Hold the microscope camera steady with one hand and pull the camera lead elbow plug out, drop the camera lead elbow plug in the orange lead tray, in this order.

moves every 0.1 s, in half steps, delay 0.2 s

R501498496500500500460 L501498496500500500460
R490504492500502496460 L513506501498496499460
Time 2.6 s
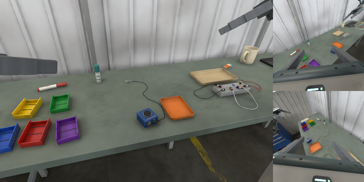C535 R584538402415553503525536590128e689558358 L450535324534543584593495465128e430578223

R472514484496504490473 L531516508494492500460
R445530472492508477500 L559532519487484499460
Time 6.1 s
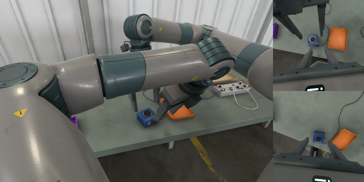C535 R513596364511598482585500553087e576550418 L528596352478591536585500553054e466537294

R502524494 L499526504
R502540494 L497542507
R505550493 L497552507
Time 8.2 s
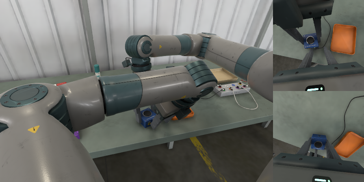C535 R514610362511598482585500553060e578558417 L526611357478591536585500553048e466546294

R501498498 L495498496502496501469
hold
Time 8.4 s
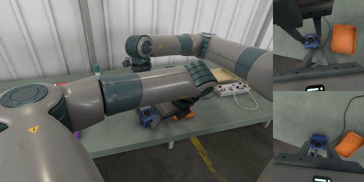C535 R514610362511598482585500553060e578558417 L526611357478591536585500553037e466546294

L499498497
hold
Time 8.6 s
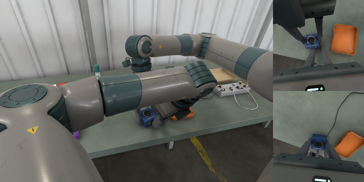C535 R514610362512598482584500554060e578558417 L525611356477590536584500555028e465546293

L500498496
L503498493
L504498489
L508498486
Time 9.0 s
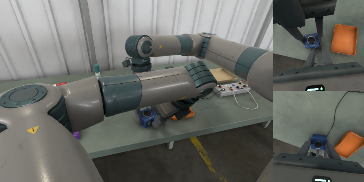C535 R514610362511598482585500553060e578558417 L525611356477590536584500555028e465546293

L512498481
L514498475
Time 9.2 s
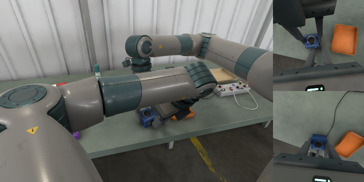C535 R514610362512598482585500553060e578558417 L525611356477590536584500555028e465546293

L517498472
L518498471
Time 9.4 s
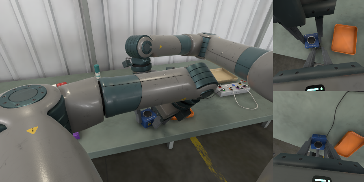C535 R514610362512598482585500553060e578558417 L525611356476590537584500555028e465546293

L517498474
hold
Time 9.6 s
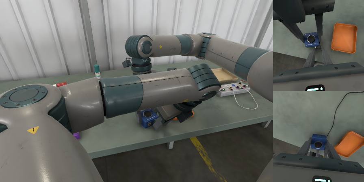C535 R514610362511598482585500553060e578558417 L527611353477590536584500555028e466546294

L506498490
hold
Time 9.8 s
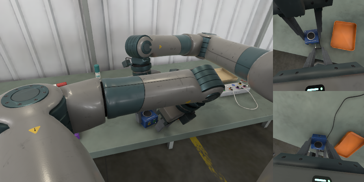C535 R514610362512598482585500553060e578558417 L528611352477590536584500555028e466546294

hold
hold
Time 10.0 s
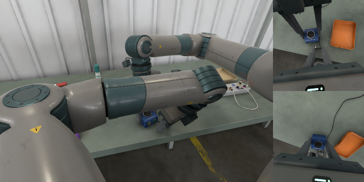C535 R514610362512598482585500553060e578558417 L528611351477590536584500555028e466547294

hold
hold
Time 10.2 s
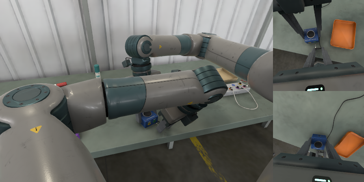C535 R514610362512598482585500553060e578558417 L528611351477590536584500555028e466546294

R501498498502500501527
hold
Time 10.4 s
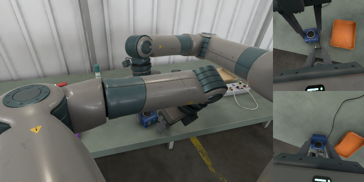C535 R514610362512598482585500553060e578558417 L528611351477590536584500555028e466546294

hold
hold
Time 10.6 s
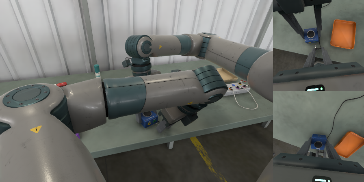C535 R514610363511598482585500553081e578558417 L528611351477590536584500555028e466546294

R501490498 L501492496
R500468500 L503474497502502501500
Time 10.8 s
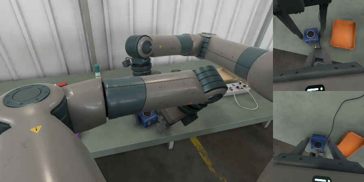C535 R514610363511598483585500553087e578558417 L528611351477590536584500555028e466546294

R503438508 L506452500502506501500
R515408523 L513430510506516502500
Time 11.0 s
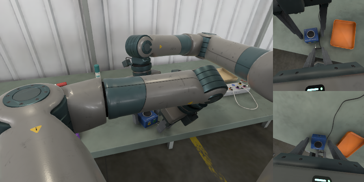C535 R514609363511598483585500553087e578557417 L528610351477590536584500555032e466546294

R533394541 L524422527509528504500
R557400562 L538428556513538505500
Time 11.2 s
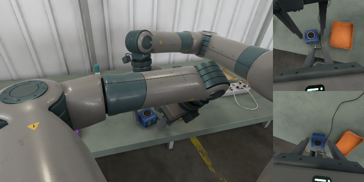C535 R514603364511598483585500553087e578554418 L529605351477590537585500552034e466543294

R579420579 L554446582515544506500
R593444591 L565476601516548504500
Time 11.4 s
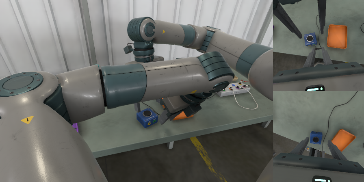C535 R518594368511598483585500553087e583550418 L531599355480588542590499544028e467539294

R602462596 L567506602516548504500
R605476598 L561532591516546504500
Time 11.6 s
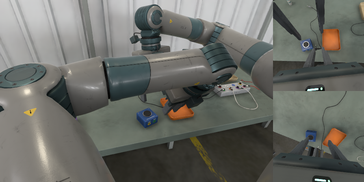C535 R525589376511598483585500553087e592547419 L536596363485586548595499532028e469538296

R603482597 L549548571514540503500e516536513
R597488590 L535556548510528502500
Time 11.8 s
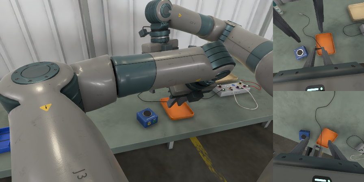C535 R533587384511598482585500553087e603547418 L541598371490584553598500519028e472540298

R589492580 L521556528508518501500
R574494568 L510550513
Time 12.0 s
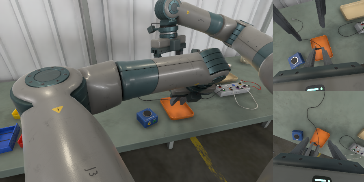C535 R541586392511598482585500553087e613546417 L545602376494583556600500510028e473542299

R557496551 L505538504503504499500
R536498529
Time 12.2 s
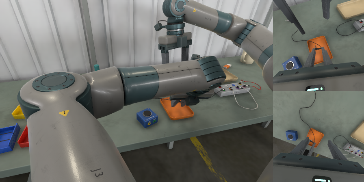C535 R548585398511598482585500553087e621545415 L546607378496582558600500506028e474545299

R516498513
R506498502
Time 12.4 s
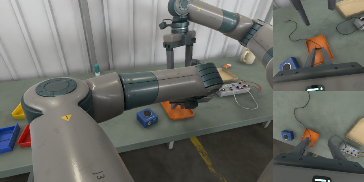C535 R552585402511598482585500553087e625545414 L546609378497582558600500506028e474547299

hold
hold
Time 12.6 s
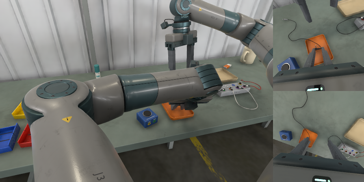C535 R552585402511598482585500553087e625545414 L546610378497582558600500506028e474548299

L501498498500500500524
hold
hold
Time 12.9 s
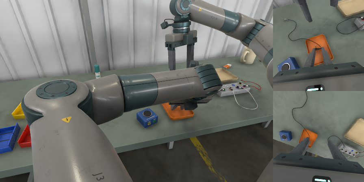C535 R552585402511598483585500553087e625545414 L546610378497582558600500506028e474548299

hold
L500492494
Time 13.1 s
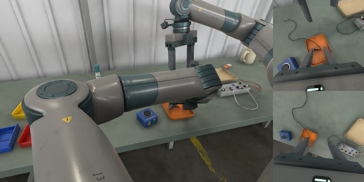C535 R552585402511598483585500553087e625545414 L546610378497582558600500506052e474548299

L501478487
L500454478
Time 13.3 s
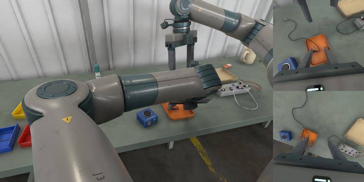C535 R552585402511598483585500553087e625545414 L546610378497582558600500506052e474548299

L503426467
L502408458
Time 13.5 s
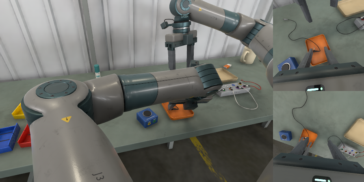C535 R552585402511598483585500553087e625545414 L546608377497582558600500506052e473546299

L503402454
L503408456
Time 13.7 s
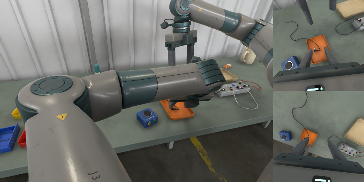C535 R552585402511598483585500553087e625545414 L546602375497582558600499506052e472542298

L502422462e497450492
L503440471e497456492
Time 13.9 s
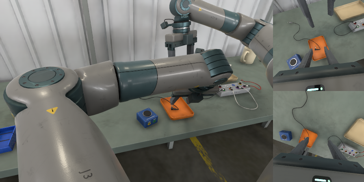C535 R552585402511598483585500553087e625545414 L546594371497582558600499506052e471538297

L503464482e500472496
L502482490
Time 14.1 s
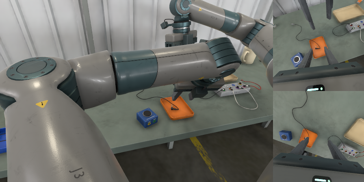C535 R552585402511598483585500553087e625545414 L546588369497582558600500506052e470534296

hold
hold
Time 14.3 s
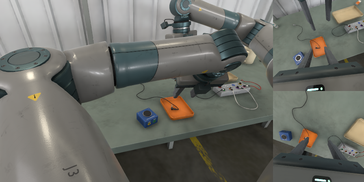C535 R552585402511598483585500553087e625545414 L547585367497582558600500506052e470532296

hold
hold
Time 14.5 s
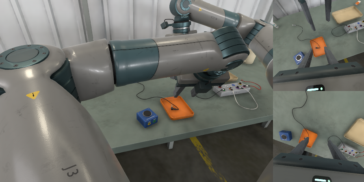C535 R552585402511598483585500553087e625545414 L547585367497582558600500506052e470532296

hold
hold
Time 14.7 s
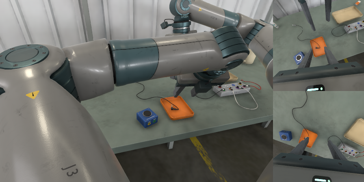C535 R552585402511598483585500553087e625545414 L547585367497582558600500506052e470532296

hold
hold
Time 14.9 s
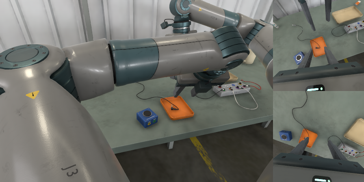C535 R552585402511598483585500553087e625545414 L547585367497582558600500506052e470532296

hold
hold
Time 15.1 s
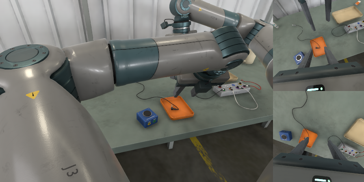C535 R552585402511598483585500553087e625545414 L547585367497582558600500506052e470532296

hold
hold
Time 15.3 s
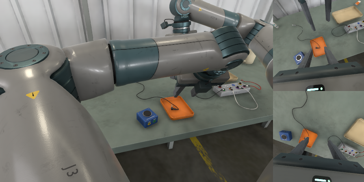C535 R552585402511598483585500553087e625545414 L547585367497582558600500506052e470532296

done
